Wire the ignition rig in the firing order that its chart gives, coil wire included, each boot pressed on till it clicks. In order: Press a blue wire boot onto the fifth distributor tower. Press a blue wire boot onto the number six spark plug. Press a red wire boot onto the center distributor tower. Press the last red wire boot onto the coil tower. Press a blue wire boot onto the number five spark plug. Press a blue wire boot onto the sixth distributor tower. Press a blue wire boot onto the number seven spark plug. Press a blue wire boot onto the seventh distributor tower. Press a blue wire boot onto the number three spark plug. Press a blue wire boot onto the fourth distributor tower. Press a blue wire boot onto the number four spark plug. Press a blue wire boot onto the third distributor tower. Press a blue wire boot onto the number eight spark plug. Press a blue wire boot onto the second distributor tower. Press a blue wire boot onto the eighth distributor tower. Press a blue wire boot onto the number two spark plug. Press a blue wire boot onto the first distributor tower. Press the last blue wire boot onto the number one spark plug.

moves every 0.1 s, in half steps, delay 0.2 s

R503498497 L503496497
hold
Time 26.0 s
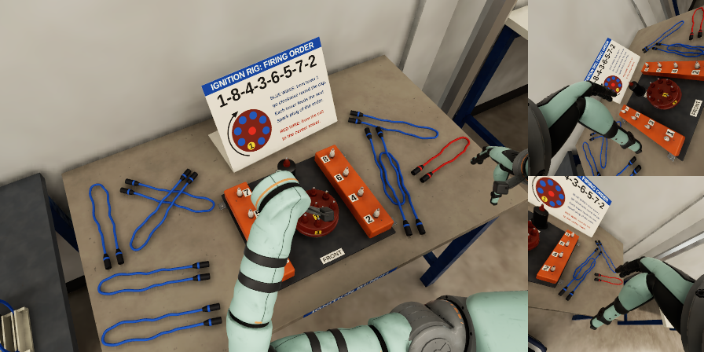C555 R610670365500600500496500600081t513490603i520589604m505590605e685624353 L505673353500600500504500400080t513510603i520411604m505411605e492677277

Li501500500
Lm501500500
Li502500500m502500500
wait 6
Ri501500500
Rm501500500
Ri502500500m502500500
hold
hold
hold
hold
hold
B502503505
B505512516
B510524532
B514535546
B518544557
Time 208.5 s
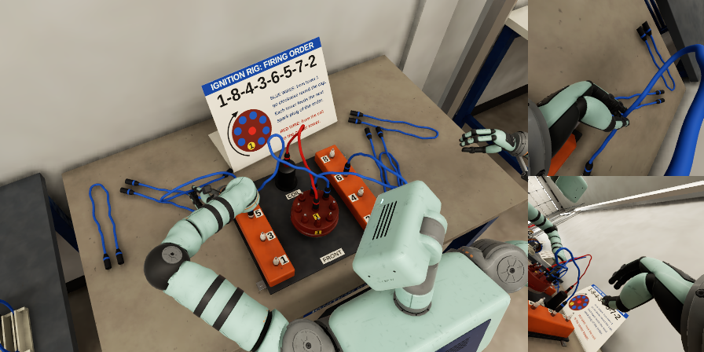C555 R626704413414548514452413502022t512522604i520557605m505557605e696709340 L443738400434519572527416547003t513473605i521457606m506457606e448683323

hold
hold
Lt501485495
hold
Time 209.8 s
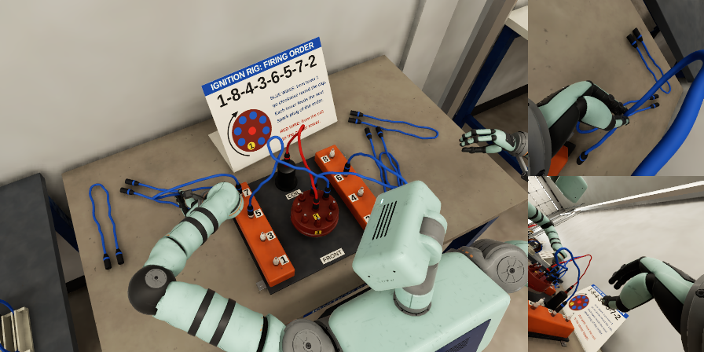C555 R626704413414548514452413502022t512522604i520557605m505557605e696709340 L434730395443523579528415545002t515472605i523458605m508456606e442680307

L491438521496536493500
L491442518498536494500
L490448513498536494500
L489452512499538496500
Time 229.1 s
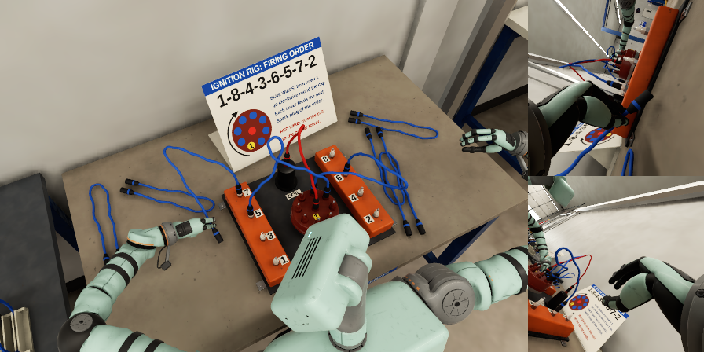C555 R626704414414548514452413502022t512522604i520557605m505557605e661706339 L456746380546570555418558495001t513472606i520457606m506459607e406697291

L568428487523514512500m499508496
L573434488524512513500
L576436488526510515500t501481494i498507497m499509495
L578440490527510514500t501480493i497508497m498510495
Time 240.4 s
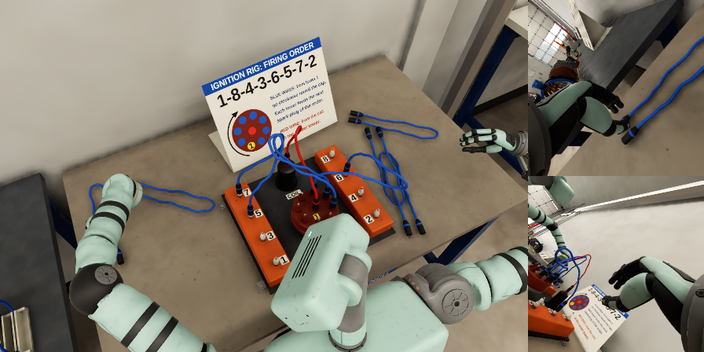C555 R627704414414548514452413502022t512522604i520557605m505557605e661706339 L385741370499600500594501535022t513478604i520443606m505443606e420672308

hold
L500512497498498501500
L500530497498496504500
L499546498497494505500
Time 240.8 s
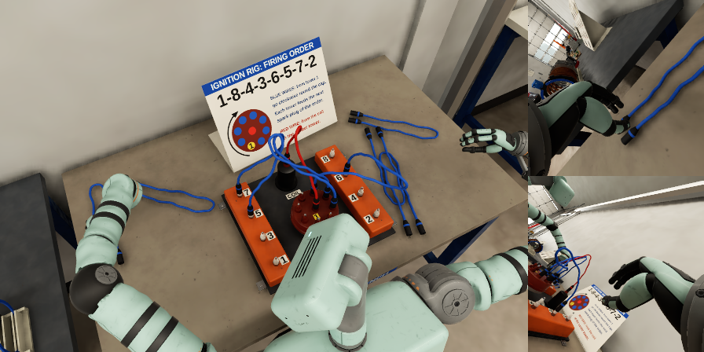C555 R627704414414548514452413502022t512522604i520557605m505557605e661706339 L385742370499600499594501535022t513478604i520443606m505443606e420673308

L499554498495494507500
L500552497497496505500
L499546496500498503500
L498536494
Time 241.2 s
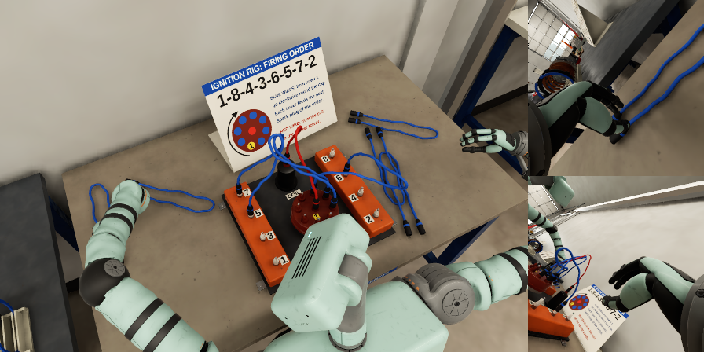C555 R627704414414548514451413502022t512522604i520557605m505557605e661706339 L385753370495600496592507539022t513478604i520443606m505443606e421679313

L498526494
L497514497500500500500
L499504498
hold
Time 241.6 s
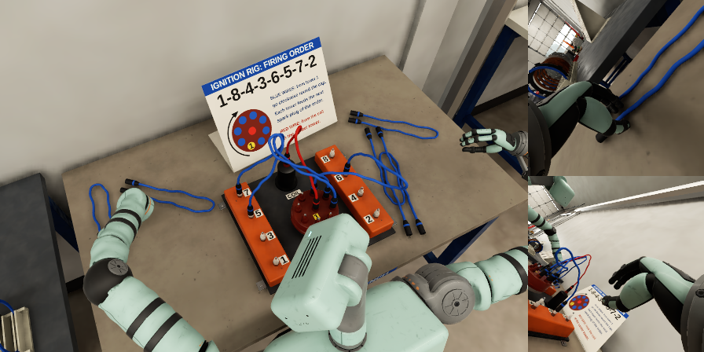C555 R627704414413548514452413502022t512522604i520557605m505557605e661706339 L385759370494600496592507539022t512478604i520443606m505443606e420683314

Li500502500m500502500
Lm500501499
Lt501496500i499504499m500503499
Lt501492498i499505498m500505498
Lt502490498i499505499
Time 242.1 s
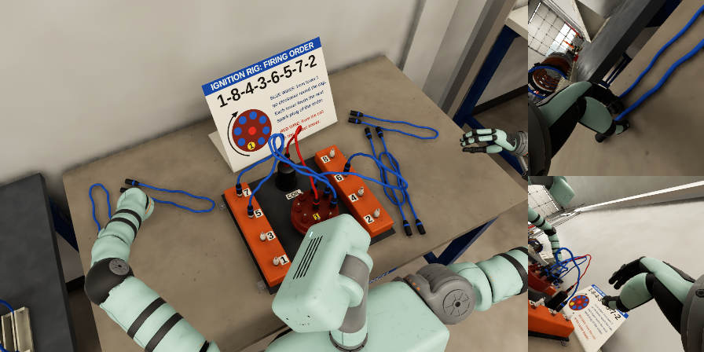C555 R627704414413548514452413502022t512522604i520557605m505557605e661706339 L385759370494600497592507539020t512478604i520446605m505445605e420683315

Li500504499m500504499
Lt501496499i500502500
Lt500498500
Lt500497500i500502500m500502500
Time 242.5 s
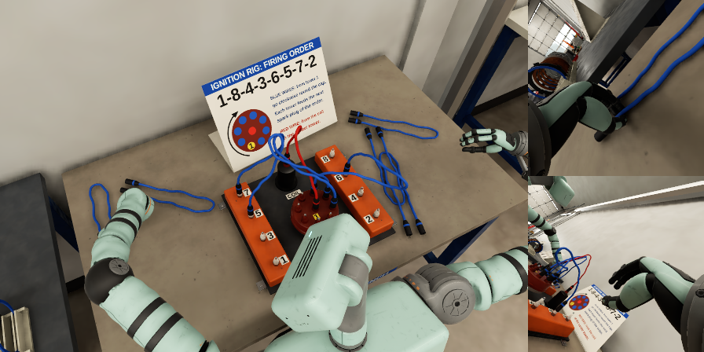C555 R627704414414548514452413502022t512522604i520557605m505557605e661706339 L385760370494600496592507539006t513469602i520450604m505450603e420683315

hold
Lt500496499i500503499m500503499
Lt500495499i499504499m500503499
hold
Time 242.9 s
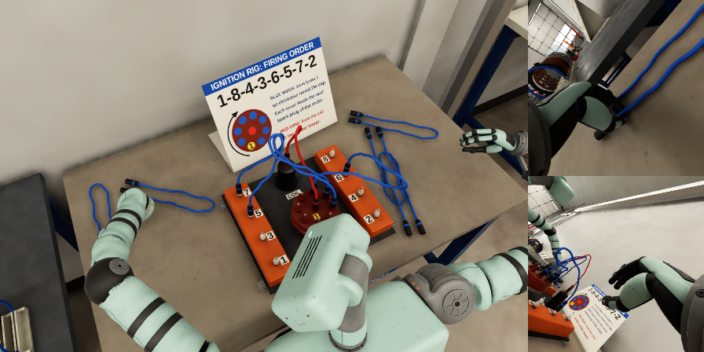C555 R627704414414548514452413502022t512522604i520557605m505557605e661706339 L385760370494600496592507539005t513468603i520451605m505450604e420683315

Lm500503499
L500486497t501489496i499507498m499507498
L500466497t501487495i499508497m499508497
L507444496499502496500i499509497
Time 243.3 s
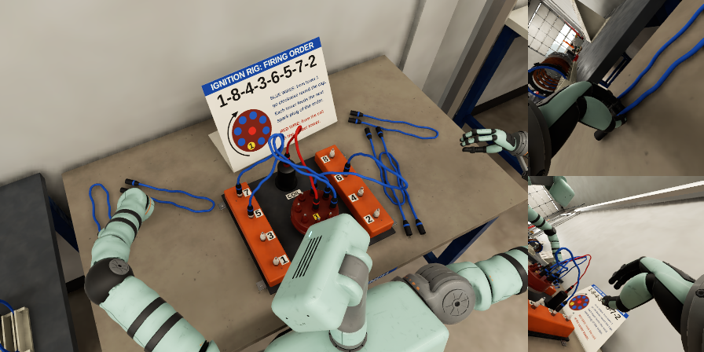C555 R627704414414548514452413502022t512522604i520557605m505557605e661706339 L385759370494600496592507539004t513468603i519451605m505451604e420683314

L516428494501504489500
L526416491500506482500t501486495
L535410492498508473500m500508497
L540408492498512470500
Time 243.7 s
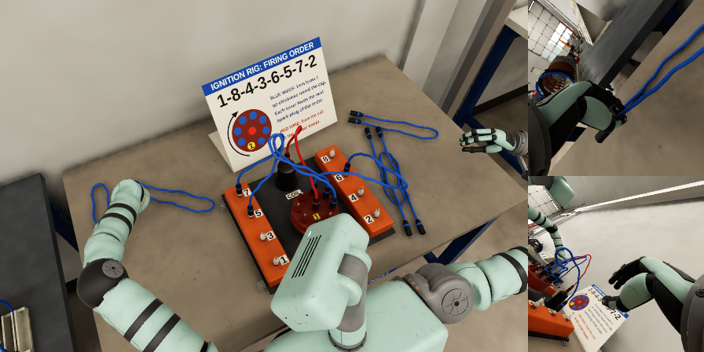C555 R627704414413548514452413502022t512522604i520557605m505557605e661706339 L389742369504600496593498536004t513468603i520452605m505452604e421674310

L545408491498514470500i498509497
L548408491498514470500t501485494
L549410490498514470500i498510496m499508496
L550412492500516472500
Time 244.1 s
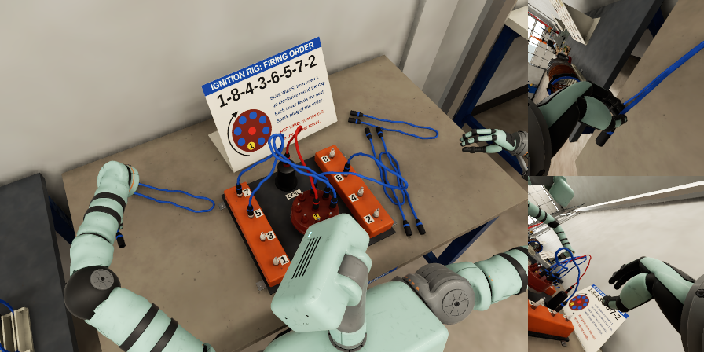C555 R627704414413548514452413502022t512522604i520557605m505557605e661706339 L399725368523597494594479528003t513468603i519451605m505453604e422664303

L552412493500518472500
L555414493501520473500
L556416495501520473500
L556418495502522475500
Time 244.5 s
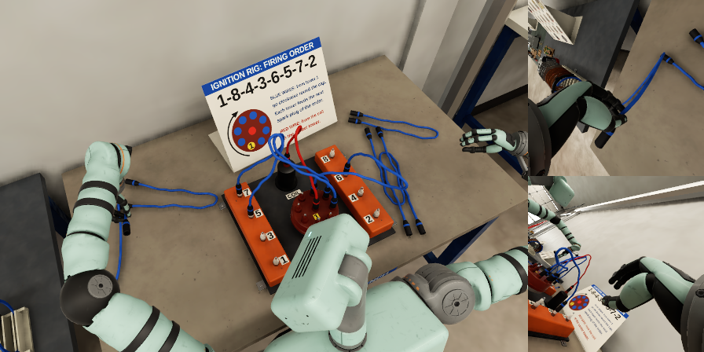C555 R627704414413548514452413502022t512522604i520557605m505557605e661706339 L411706367541591490591460515003t513468603i519451605m505453604e426656299

L557422496504524476500
L560424497505524478500
L560428497506526476500
L561434498509526477500
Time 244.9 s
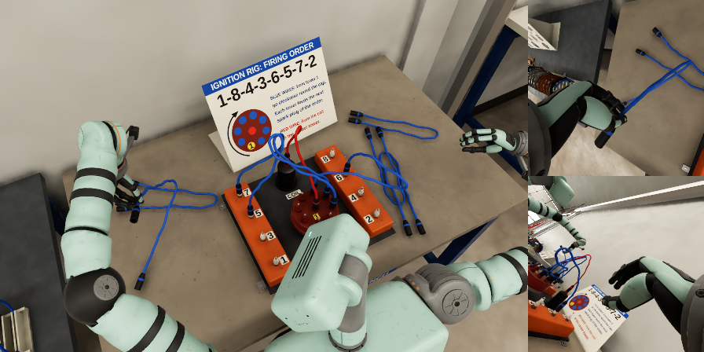C555 R627704414414548514452413502022t512522604i520557605m505557605e661706339 L426686367556581483582443496003t513468603i519451605m505453604e431651299

L562438500512526480500
L562446500515528480500
L564452499517528480500
L561462498519526482500
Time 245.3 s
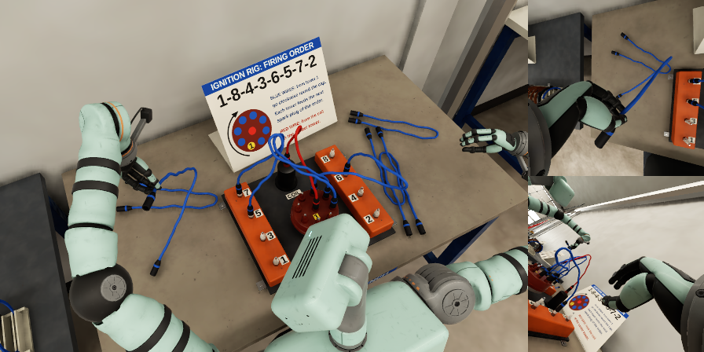C555 R627704414414548514452413502022t512522604i520557605m505557605e661706339 L439675367563575478571434476003t513468603i519451605m505453604e434647298

L560472500523524484500
L557482502526522484500
L554490502527520482500
L552500500528518484500
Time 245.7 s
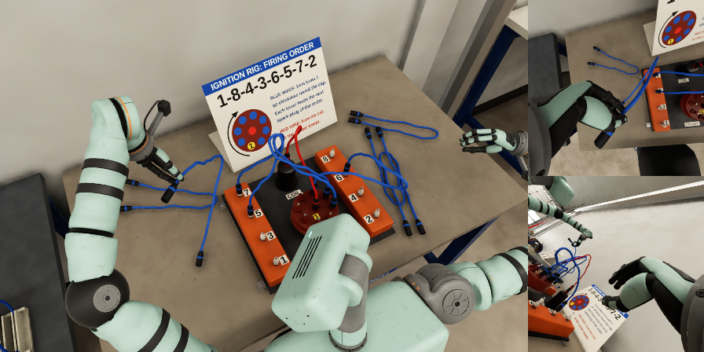C555 R627704414413548514452413502022t512522604i520557605m505557605e661706339 L453669368567571477556432453003t513468603i519451605m505453604e432648296

L550510500531514484500
L547518500533512483500
L544524500531510481500
L543532501533508480500
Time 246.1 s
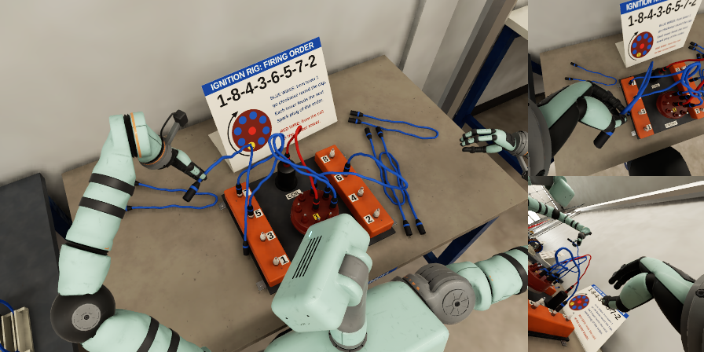C555 R627704414413548514452413502022t512522604i520557605m505557605e661706339 L465671369572567484542440432003t513468603i519451605m505453604e425653291

L541538499533506480500
L537544498532504479500
L536548496530502477500e470540473
L534554497532500476500e474538475
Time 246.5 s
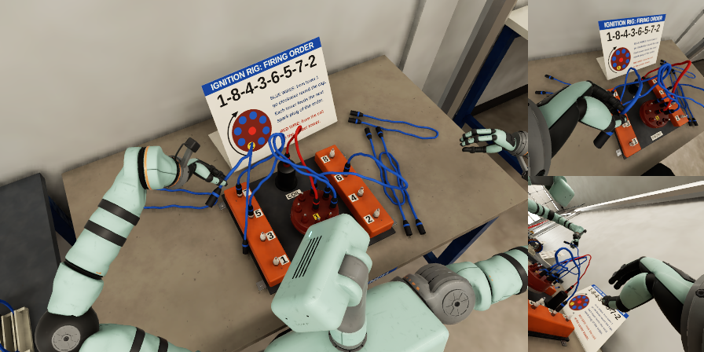C555 R627704414414548514452413502022t512522604i520557605m505557605e661706340 L474679369580559495530453417003t513468603i519451605m505453604e417662285

L534558497532500476500
L532562494529500476500
L529564494528498474500
L527566495528496474500
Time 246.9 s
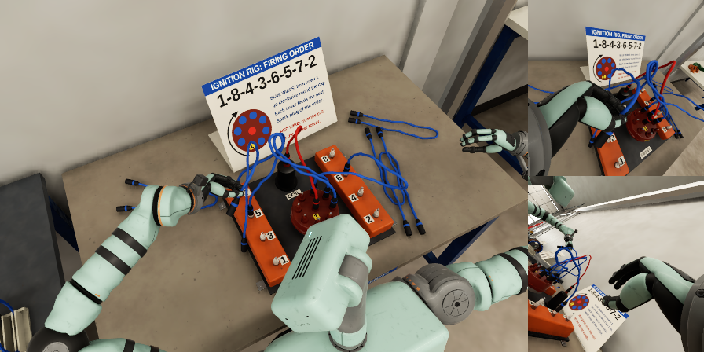C555 R627704414414548514452413502022t512522604i520557605m505557605e660706340 L483693370590543508522471407003t513468603i519451605m505453604e411670280

L525568495527496473500
L523568494525498471500
L522566492524498472500e501516536
L518562493522496474500e499528543
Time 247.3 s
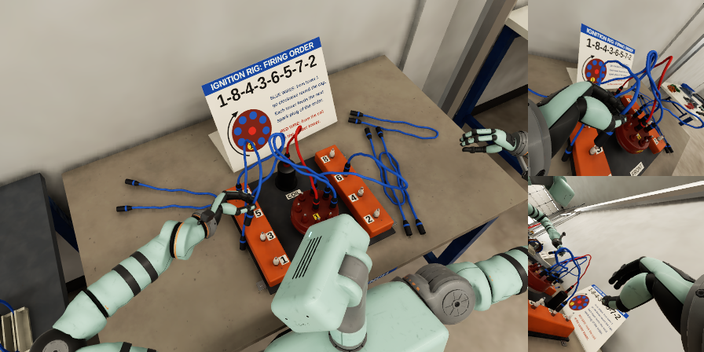C555 R627704414414548514451413502022t512522604i520557605m505557605e660706340 L488706370596524516520484403003t513468603i519451605m505453604e409677282

L510556497519496476500e492552543
L505546496513498481500e493552532
L502534496508498488500
L502522496
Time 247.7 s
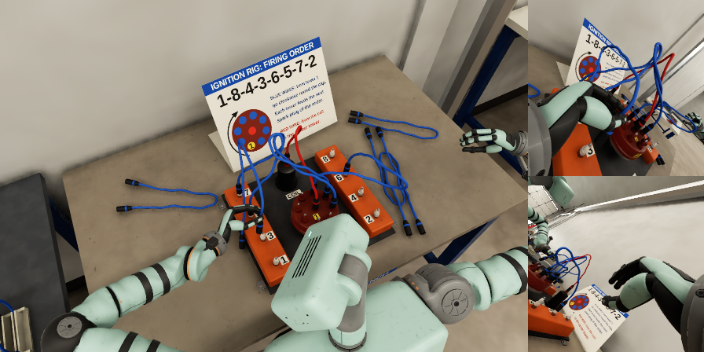C555 R626704414414548514452413502022t512522604i520557605m505557605e661706339 L491718369598504520520493402004t513468603i519451605m505453604e408685290

hold
L500498497
hold
hold
L497498497510500497500
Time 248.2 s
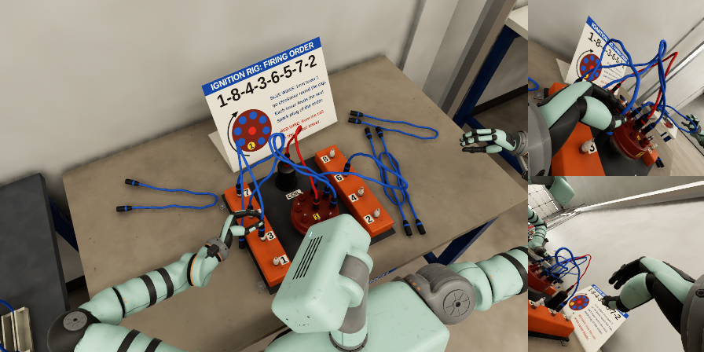C555 R627704414413548514452413502022t512522604i520557605m505557605e661706339 L491721369598502520520494402004t513468603i519451605m505453604e408688291

L497498497520500493500
L497500497524500491500
L497500497524500491500
L499500496524500491500
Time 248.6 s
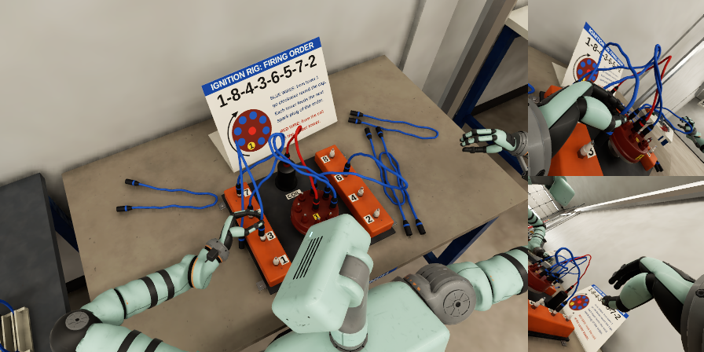C555 R627704414414548514452413502022t512522604i520557605m505557605e661706339 L491721369598495520520505402004t513468603i519451605m505453604e407693292

L498500494524500491500
hold
L499496498504500499500
L500496497
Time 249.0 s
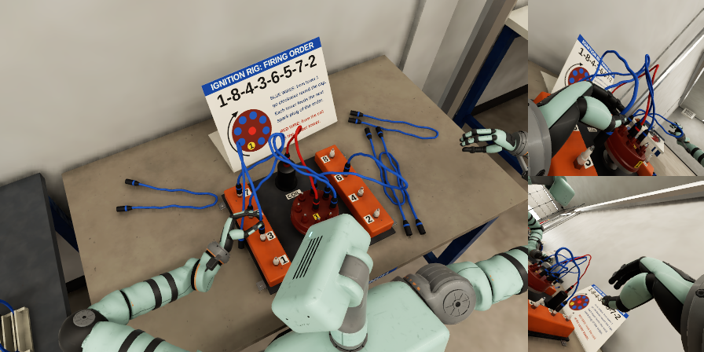C555 R627704414414548514451413502022t512522604i520557605m505557605e661706339 L491721369597487519521518404004t513468603i519451605m505453604e407699294

hold
hold
hold
L499500498
L502504499i499510497m500507497
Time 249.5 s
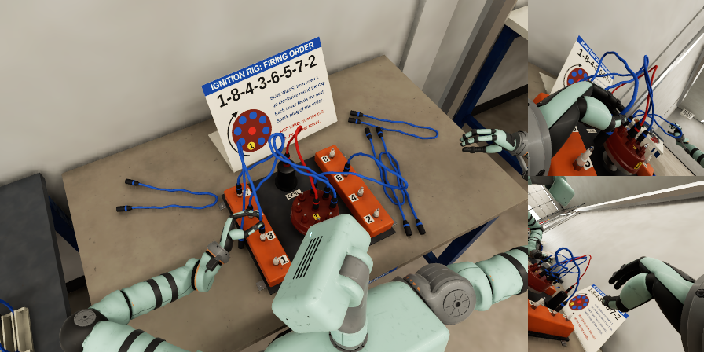C555 R627704414414548514452413502022t512522604i520557605m505557605e661706339 L491721369597487519521518404004t513468603i519451605m505453604e407699294

L502506499
L500508497
L500508497i499510496
L499508498
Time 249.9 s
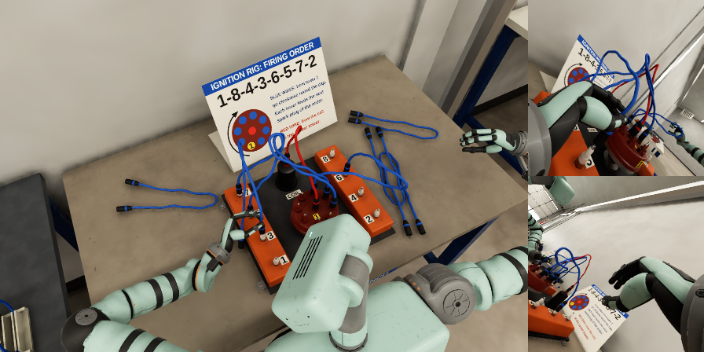C555 R627704414414548514452413502022t512522604i520557605m505557605e661706339 L491724369597487519521518404004t513469603i519451606m505453605e407700295

L499508498
L499508496503500500500t501485494
L500508494
L500508494501500502500
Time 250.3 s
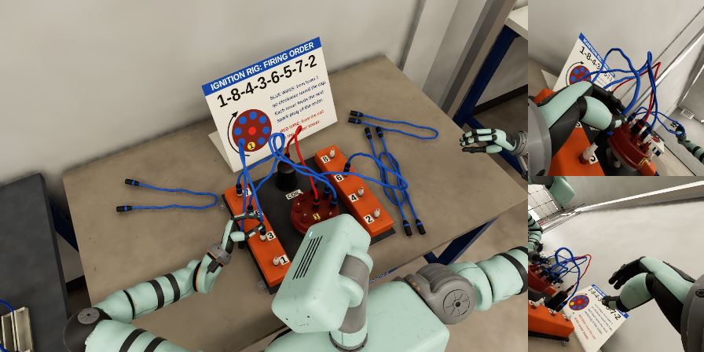C555 R627704414414548514452413502022t512522604i520557605m505557605e661706339 L491726369597487519521519404004t513469603i519452605m505453605e407702296

L500506494503500503500e502500509
L502508496
L500510497
L499510498
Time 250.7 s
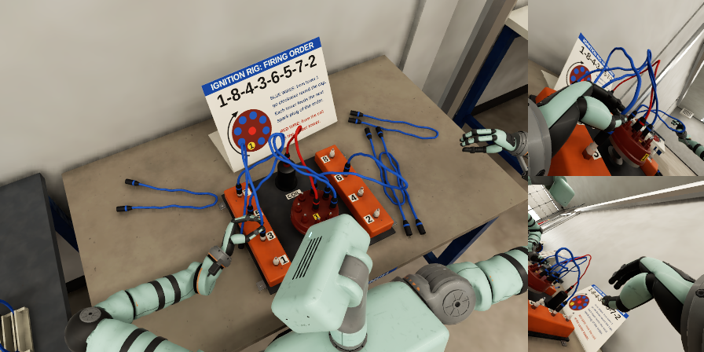C555 R627704414414548514451413502022t512522604i520557605m505557605e660707340 L491728368598488518521521404004t514469604i520452605m505453605e408703297

L499510498
L499512498
L499514498
L499514498
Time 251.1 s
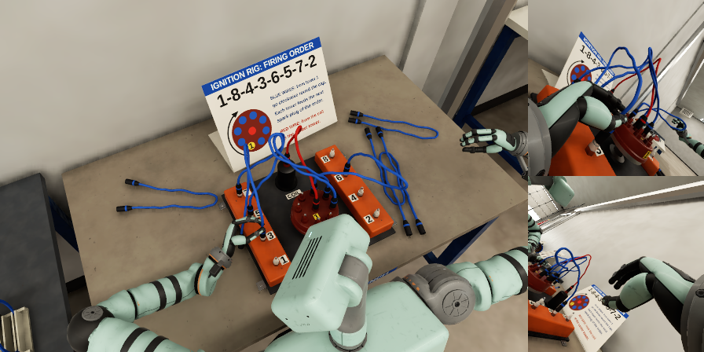C555 R627704413413548514452413502022t512522604i520557605m505557605e660706340 L491730368598488518520521404004t514469603i520451605m505453605e408704298

L496516498m499508496
L497516497
L497516497
hold
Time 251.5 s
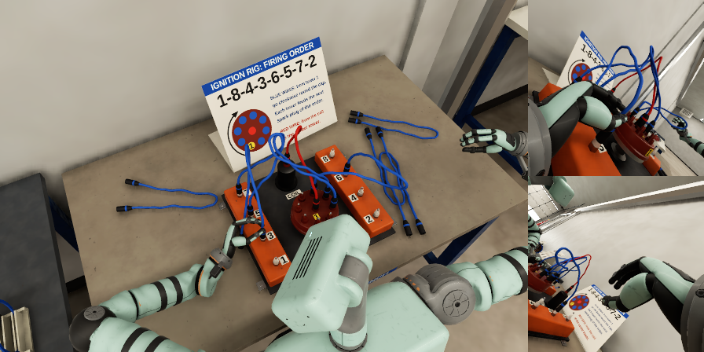C555 R627704414413548514452413502022t512522604i520557605m505557605e660706340 L491732368598488518520521404003t516468603i520451606m505452605e408706298

hold
L497508497t497487495
L497508497
L497506497t496488495i498511496m500508496
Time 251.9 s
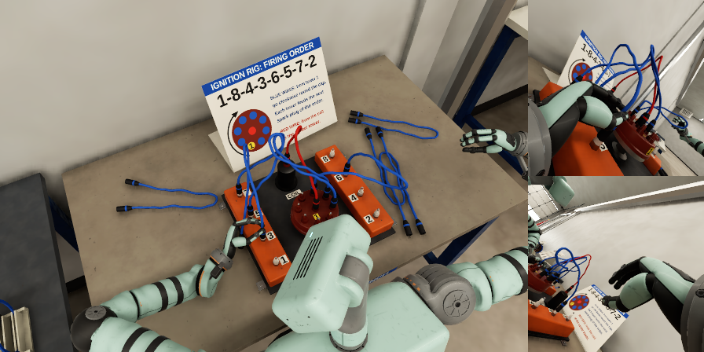C555 R627704414414548514452413502022t512522604i520557605m505557605e660706340 L491732368598488518520521405002t519466603i520450606m505452605e408706298

L499502498t495494498i499507498m500505498
L499498498t494504500i499500499m500498499
Lt494512501i499494499m500491500
Lt494513501i499493499m500490500
Lt496511501
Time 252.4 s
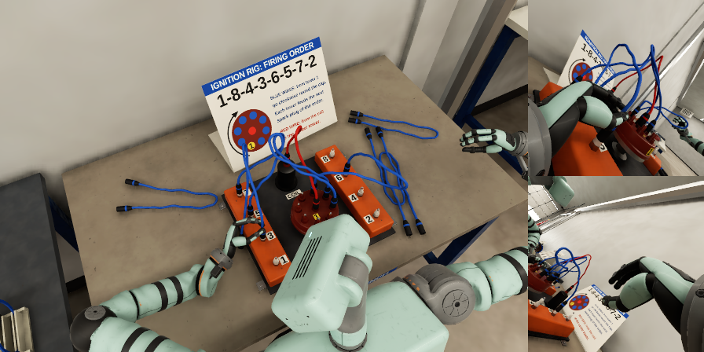C555 R627704414414548514452413502022t512522604i520557605m505557605e660706340 L491732369598488518521521404008t515470604i520448605m506449605e408706298

Lt499504500i500497500m500498500
Li500500501
Lt500499500i500501500
Lt500499500i500501500
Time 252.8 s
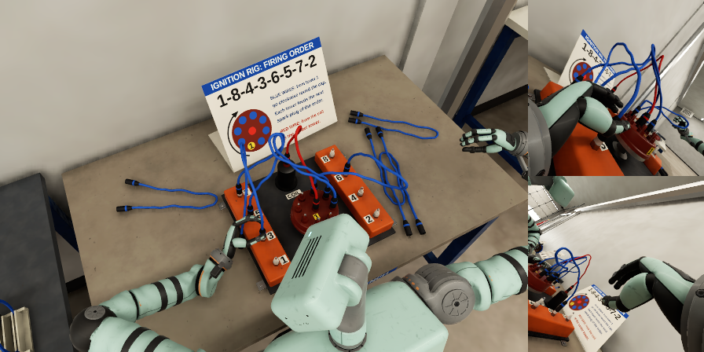C555 R627704414414548514452413502022t512522604i520557605m505557605e661706339 L491732368598488518520521404023t512479604i520443605m506443605e408706298

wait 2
L499498498
R499498498e500496503 L499500498e505498506
R499500498e500490503 Le508494506
Re500484503 L500500497e509492505
Re501480502 Le511492504
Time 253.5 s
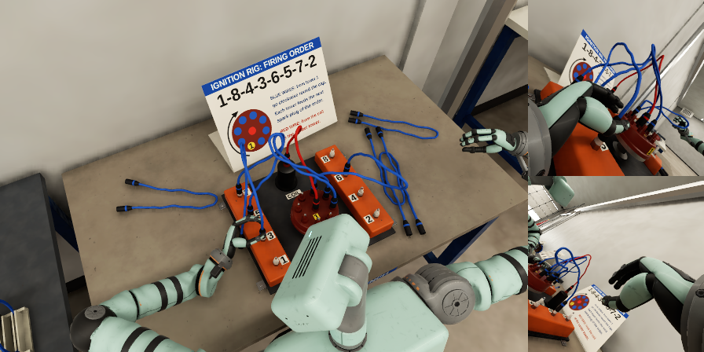C555 R627704414413548514452413502022t512522604i520557605m505557605e661706340 L491732369598488518520521404022t512478604i520444605m506443605e409705299

Re500476503 Le515488503
Re500474503 Le518486503
Re500474503 Le519484505
Re500476503 Le519486505
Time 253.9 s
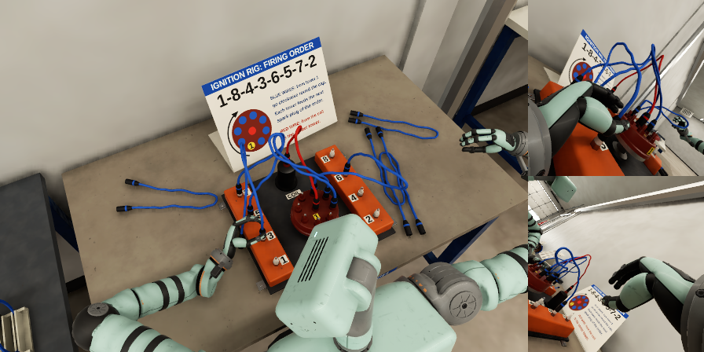C555 R626704414413548514452412502022t512522604i520557605m505557605e661701340 L491732369598488518520521404022t512478604i520444605m506443605e412702299

Re498478504 Le520486502
Re498478504 Le521486500
Re498478504 Le523484502
Re495482504 Le523484502
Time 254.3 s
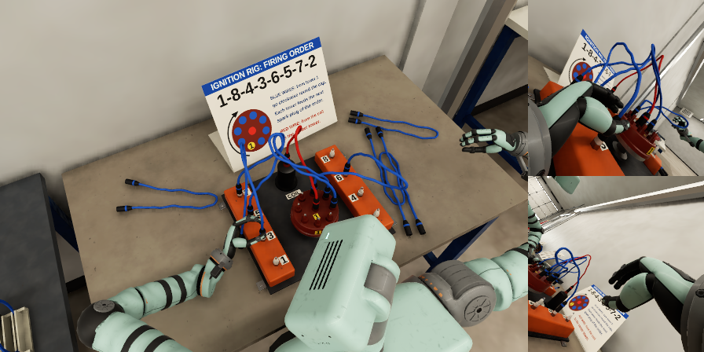C555 R627704414413548514452412502022t512522604i520557605m505557605e661696340 L491733369598488518520521404022t512478604i520444605m506443605e416698299

R499496496e495486504 L500498497e521486500
Re495488504 L499496498e518488500
Re495490504 Le514492501
R500496497e495492504 Le511494501
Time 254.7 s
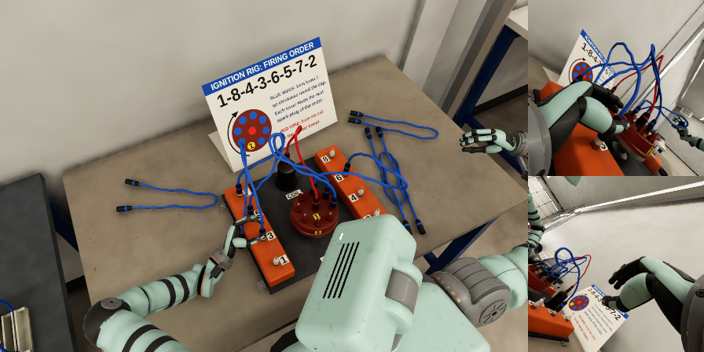C555 R627704414413548514452412502022t512522604i520557605m505557605e660692341 L492732368598488518520521404022t512478604i520444605m506443605e420695299

R500494497e497494503 L500496497500500500500
hold
L497496497
hold
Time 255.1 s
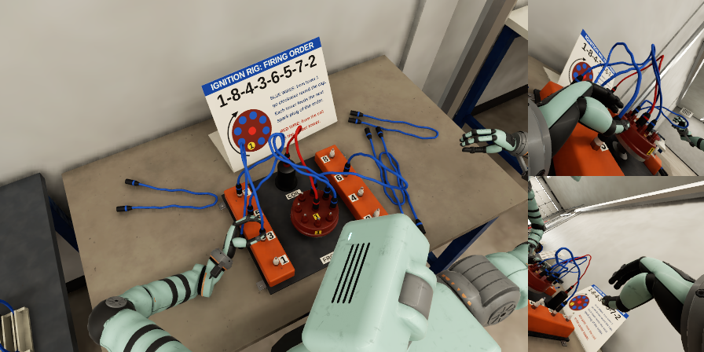C555 R627704414413548514452412502022t512522604i520557605m505557605e660691341 L492733368598488518520521404022t512478604i520444605m506443605e422694299

R497494497
hold
hold
L488496495
L469496492
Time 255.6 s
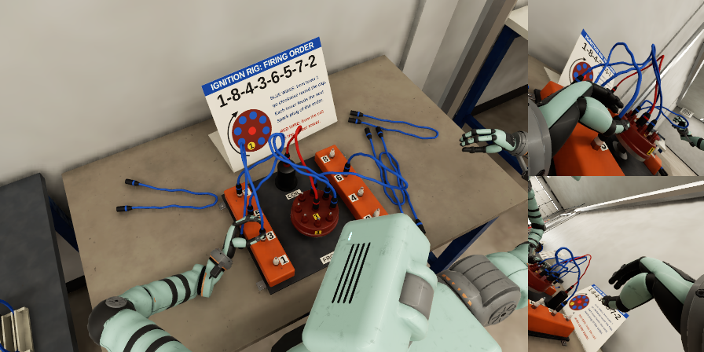C555 R627704414414548514452413502022t512522604i520557605m505557605e660691341 L491733369598488518520520404022t512478604i520444605m506443605e422694299

L458498491495494504500
L454500492488484507500
L461500494483478511500
L469498500480474514500
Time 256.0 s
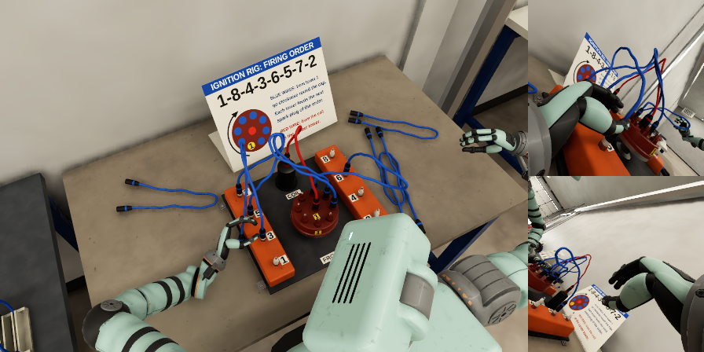C555 R627704414414548514452413502022t512522604i520557605m505557605e660691341 L484733368597491522523518404022t512478604i520444605m506443605e418691294

L474496503479474515500
L478492505476476515500e488460486
L478490505474476516500e491454492
L477490504474478516500
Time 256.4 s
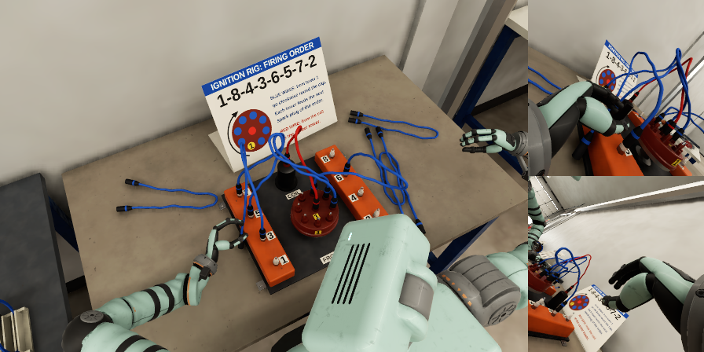C555 R627704414414548514452413502022t512522604i520557605m505557605e660691341 L477734369591506541540507409022t512478604i520444605m506443605e414683289

L476492502474480516500
L472492500474480516500
L467498499472480516500
L465504496470480514500
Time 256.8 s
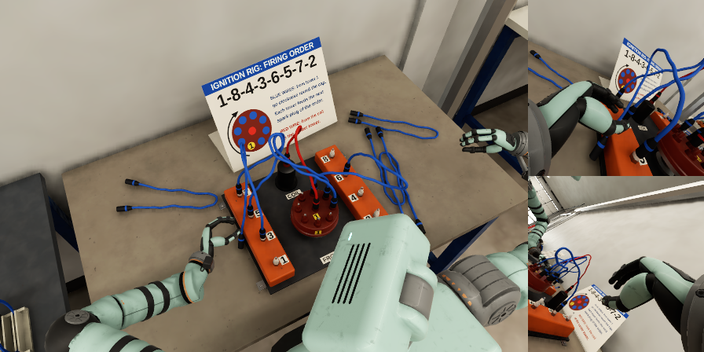C555 R627704414414548514452413502022t512522604i520557605m505557605e660691341 L472733370582525552555495417022t512478604i520444605m506443605e413673288

L472508498473484512500
L484510503479488510500
L493508504487492506500
hold
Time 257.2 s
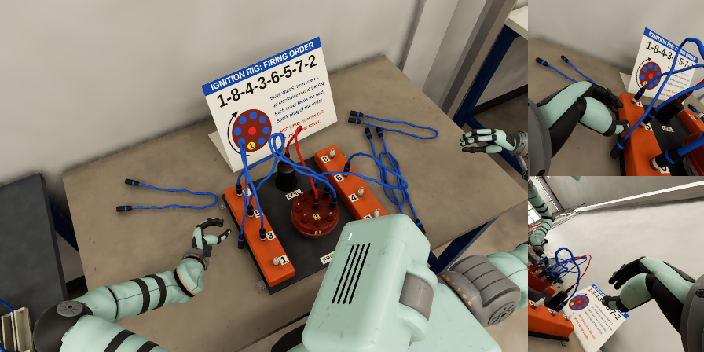C555 R627704414414548514452413502022t512522604i520557605m505557605e660691341 L465735370571544555566485426022t512478604i520444605m506443605e415663291

hold
L499498496
hold
L507506502497498500500
